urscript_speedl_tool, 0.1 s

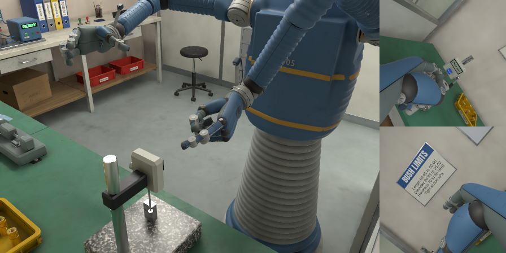R -314 308 1081, 45 8 -89, -88 -12 -46, 154, tips 26 -17 196, 37 167 199, 7 168 200, -22 168 194. L -19 511 892, -97 24 -9, -15 -24 96, 0, tips 56 -124 151, 50 -176 193, 9 -65 103, -19 -60 95. Camera 773, 0 50 87, 100 0 0

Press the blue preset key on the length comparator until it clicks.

halt
